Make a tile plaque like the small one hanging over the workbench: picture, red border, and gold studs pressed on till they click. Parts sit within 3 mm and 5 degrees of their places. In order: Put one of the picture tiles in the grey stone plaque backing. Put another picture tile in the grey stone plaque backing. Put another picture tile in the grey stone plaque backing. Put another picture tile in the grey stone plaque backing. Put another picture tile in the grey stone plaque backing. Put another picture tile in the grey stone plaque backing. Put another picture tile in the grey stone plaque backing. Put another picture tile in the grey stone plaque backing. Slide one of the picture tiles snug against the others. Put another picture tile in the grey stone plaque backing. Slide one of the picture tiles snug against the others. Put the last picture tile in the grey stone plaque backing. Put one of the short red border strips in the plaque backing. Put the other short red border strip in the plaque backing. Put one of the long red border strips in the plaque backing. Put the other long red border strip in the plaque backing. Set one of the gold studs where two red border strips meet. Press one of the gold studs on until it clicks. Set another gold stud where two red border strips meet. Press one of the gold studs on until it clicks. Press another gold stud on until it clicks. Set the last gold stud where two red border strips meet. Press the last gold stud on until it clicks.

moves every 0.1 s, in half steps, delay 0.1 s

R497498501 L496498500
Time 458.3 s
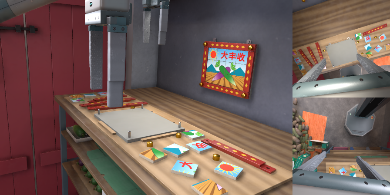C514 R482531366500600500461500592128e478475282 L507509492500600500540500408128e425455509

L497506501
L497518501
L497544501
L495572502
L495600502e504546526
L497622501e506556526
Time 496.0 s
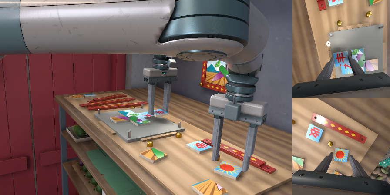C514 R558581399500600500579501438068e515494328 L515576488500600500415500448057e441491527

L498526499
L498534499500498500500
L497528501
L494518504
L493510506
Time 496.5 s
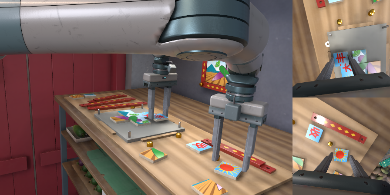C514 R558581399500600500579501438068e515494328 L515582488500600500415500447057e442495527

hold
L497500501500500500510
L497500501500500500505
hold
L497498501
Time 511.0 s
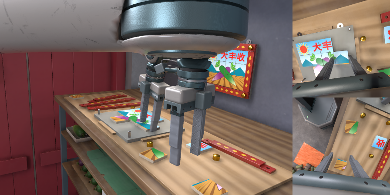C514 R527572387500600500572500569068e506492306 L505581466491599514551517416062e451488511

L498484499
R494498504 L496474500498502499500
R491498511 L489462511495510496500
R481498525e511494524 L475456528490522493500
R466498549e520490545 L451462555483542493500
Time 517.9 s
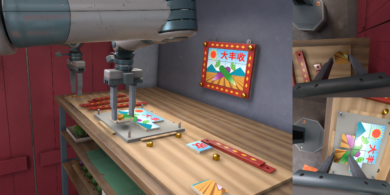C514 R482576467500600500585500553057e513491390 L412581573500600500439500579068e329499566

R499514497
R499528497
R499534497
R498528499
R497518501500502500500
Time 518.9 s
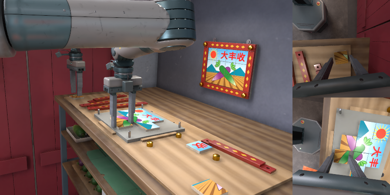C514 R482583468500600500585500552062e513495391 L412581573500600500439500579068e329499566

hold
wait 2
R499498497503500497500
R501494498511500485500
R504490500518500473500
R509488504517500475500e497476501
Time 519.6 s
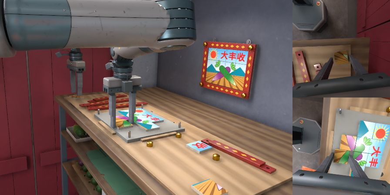C514 R482583468503600502585497552062e513495391 L412581573500600500439500579068e329499566

R516492509e495482507
R519496510e498496504
R518498510
R511498505
R506498502
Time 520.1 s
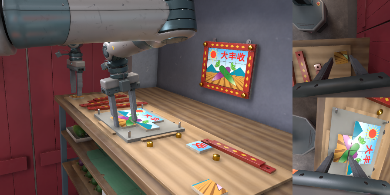C514 R486581470514599509584483551062e513491391 L412581573500600500439500579068e329499566

hold
R500494500
R499486497
R498476495
R507464488498508504500
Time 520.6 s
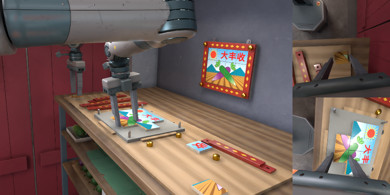C514 R486580471514599509584483551062e513490390 L412581573500600500439500579068e329499566

R524456480494518508500
R554462464492538514500
R580472449491558520506
R607484432495576522500
R622492421497588518500
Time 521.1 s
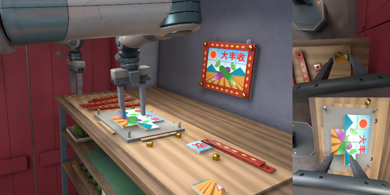C514 R496573464506600502596494528068e516488380 L412581573500600500439500579068e329499566

R629498416500594511500e517506409
R631500416500596504500e511498418
R633502417500598500500e508502430
R630504418499596497500
R622512423499588497500
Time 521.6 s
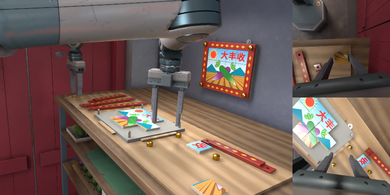C514 R526573446499600500590501456068e518489360 L412581573500600500439500579068e328500565

R605518432499576497500
R578524448501556498500
R551528467501538498500
R525532482500520500500
R509530493
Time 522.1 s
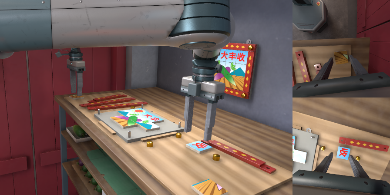C514 R545578434500600500559501419068e519493354 L412581573500600500439500579068e328500566

R502520496
hold
hold
hold
hold
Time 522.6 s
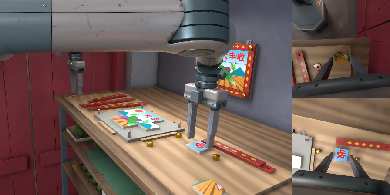C514 R545581433499600500557500418068e519495354 L412581573500600500439500579068e328500565

R501510498501500498500
R500520500
R498524499
R498518499
R499510497
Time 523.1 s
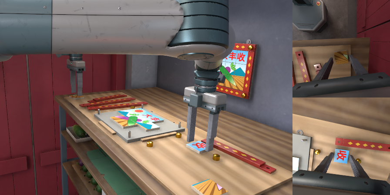C514 R546585434500600500557500418068e519497355 L412581573500600500439500579068e328500565

R499504497500500500482
hold
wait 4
R499496497500500500490
R499482497
R498462499500498500500
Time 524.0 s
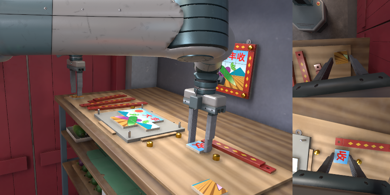C514 R546585434500600500557500418057e519497355 L412581573500600500439500579068e328500565

R494442508500490500500
R487432521500476500500
R472444545500452500500e496470540
R460464568500428500500
R449482589500404500500
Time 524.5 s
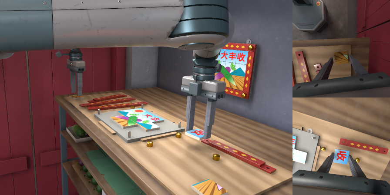C514 R544575437500600500568500427057e519492357 L412581573500600500439500579068e328500566

R441494603500390500500
R438502611500382500500
R437504612501382498500
R441506603503390499500
R447510588502402501500
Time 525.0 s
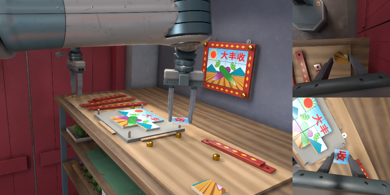C514 R530574463500600500600500510057e515493382 L412581573500600500439500579068e328500566

R462510564502426501500
R473508543500452500500
R487504521501476498500
hold
R498498499
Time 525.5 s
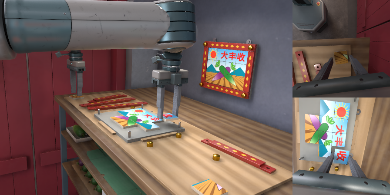C514 R523576475500600500586500552057e513496391 L412581573500600500439500579068e328500566

hold
hold
R499514497500498500500
R499528497
R497536497
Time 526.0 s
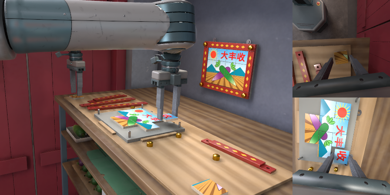C514 R523577475500600500585500553057e513496391 L412581573500600500439500579068e328500565

R498528499 L499500497
R497518501 L499508497500502500500
R497510503 L499518497
L499520497
R498500499500500500510 L499518497
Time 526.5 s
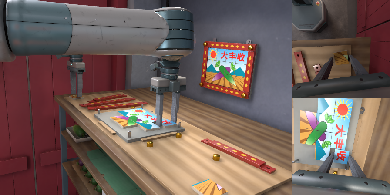C514 R523583476500600500585500553057e512500392 L412584573500600500439500579068e329500566

R499500497500500500505 L501510498
L501504498500500500482
hold
hold
hold
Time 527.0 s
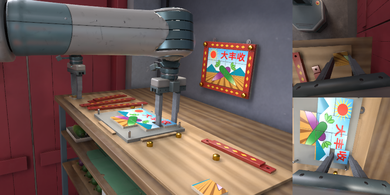C514 R523583476500600500585500553062e512500392 L412586573500600500439500579057e329500566

R499496497498500504500
R497492497491500516500
R493490495483500530500 L498494499500500500490
R486490492485500526500 L498480499
R479494487 L502460496
R477496484 L508440486
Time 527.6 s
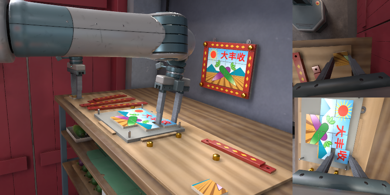C514 R522582476487599492584515552062e510502398 L412585574500600500439500579057e329500566

R481496483 L518430468e516480503
R488498488500500500500 L536444441500502500500e535476509
L557464418e562472513
R497498497 L574484392
R499496497 L586492378500504500500
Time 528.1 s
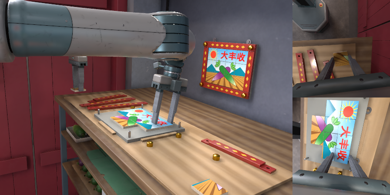C514 R518581473486599491584517552062e511502396 L420573563500600500440500580057e337495567

R501484498 L591496367
R502474496e498484506 L593498363498504499500
R504462486504500495500e506468485 L593496363
R505456467506500492500e515462459 L592498365498504499500
R513460434509500484500e529466412 L593498363
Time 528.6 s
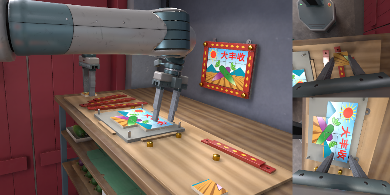C514 R519577472487599492584515553062e512497393 L440573534499600500442500581057e368490568

R522470403511500483506e534468380 L593498363
R528484373511500483500e534478354 L593496363501504498500e660484455
R530492356510500487500e525486343 L593496363e655486446
R531498346e516496344 L592496365498504499500e652490434
R533498345e505500350 L592498365e647500425
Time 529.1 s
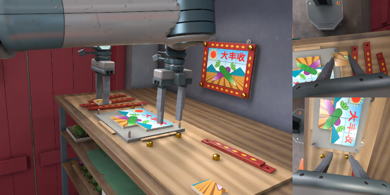C514 R524572448500600500585500553068e518491360 L461573504500600501444499583057e403486557

R533498345500502500500e496502355 L594498366498502499500e640500416
R533498345e488504360 L592500365501504498500e636502405
R531498344e478506362 L592502365e628506398
R531498344e472506366 L590504369499504497500e614510394
R531502346 L584508379
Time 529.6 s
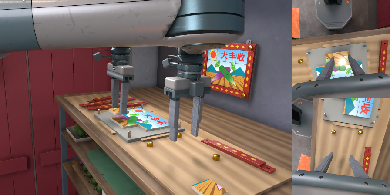C514 R532572413500600501585499552068e515492327 L482573473499600501446499584057e434487535

R532506348 L572510396499502497500
R529512360 L552510422
R525516378 L534506449
R516520411 L516504477
R510526441 L505500493498502499500
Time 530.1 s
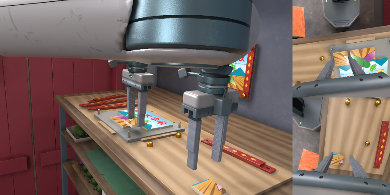C514 R538575384500600501585499553068e506495305 L495575454500600500447499585057e445489521

R504530471
R501532487e500506500
R499520497e505502509 L497498501
hold
hold
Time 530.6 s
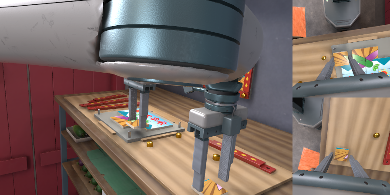C514 R540581376500600500585500552068e504497300 L496576453500600500448500585057e446490520

hold
R497498501
hold
hold
R497496503 L497498503
R496496505 L494498504
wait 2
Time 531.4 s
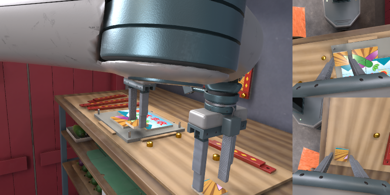C514 R540581376500600500585500552068e504497301 L496576453500600500448500585057e446490521

hold
hold
L499514502
L499528502
L499534502
L499528502e504512495
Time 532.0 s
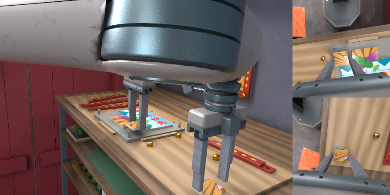C514 R540581376500600500585500552068e504497301 L496578454500600500448500585057e446492521

L499518502e505508493
L501510503
L501504503
L499500502500500500510
L499498502500500500505
